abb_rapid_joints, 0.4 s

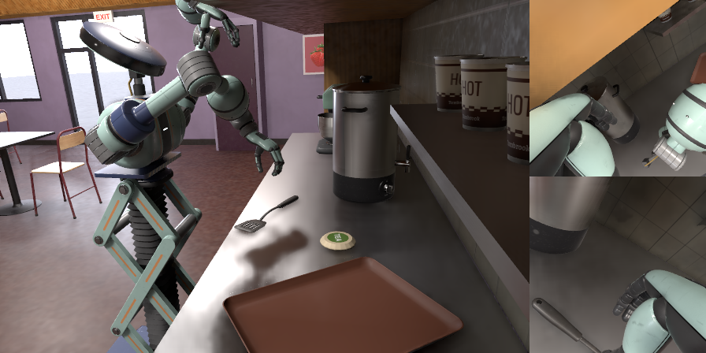R joints 124 5 -114 113 82 -78 123, 466 34 1048, -1 -1 -100, 96 -29 0, 47, tips 15 16 124, 21 78 126, 4 78 125, -12 79 122. L joints 160 31 -85 96 -59 107 -109, 301 97 1463, 0 0 -100, -100 0 0, 96, tips 15 12 123, 21 -106 124, 4 -106 125, -13 -107 122. Torso joints 417. Camera 718 -1185 1431, -20 93 -31, 98 20 -5
T_ROB_R: MoveAbsJ [124.1,4.8,-114.4,112.5,81.7,-78.4,122.5], vmax, fine, tool0;
T_ROB_R: g_MoveTo 46.5;
T_ROB_R: Set_thumb [14.9,16.2,124.1];
T_ROB_R: Set_index [21.0,77.8,125.6];
T_ROB_R: Set_middle [4.1,77.7,125.1];
T_ROB_R: Set_ring [-12.4,78.5,121.7];
T_ROB_L: MoveAbsJ [160.1,31.3,-85.3,96.1,-59.2,107.5,-109.3], vmax, fine, tool0;
T_ROB_L: g_MoveTo 96.0;
T_ROB_L: Set_thumb [15.1,12.1,123.1];
T_ROB_L: Set_index [21.1,-105.6,124.2];
T_ROB_L: Set_middle [4.0,-106.2,125.3];
T_ROB_L: Set_ring [-12.5,-106.9,121.5];
Set_torso [417.5];

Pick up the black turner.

T_ROB_R: MoveAbsJ [106.4,-2.6,-113.8,97.5,70.0,-83.8,124.6], vmax, fine, tool0;
T_ROB_R: g_MoveTo 46.8;
T_ROB_R: Set_thumb [14.6,16.1,123.7];
T_ROB_R: Set_index [21.0,77.9,125.6];
T_ROB_R: Set_middle [4.1,77.9,124.8];
T_ROB_R: Set_ring [-12.4,78.4,121.7];
T_ROB_L: MoveAbsJ [160.1,31.3,-85.3,96.0,-59.2,107.5,-109.3], vmax, fine, tool0;
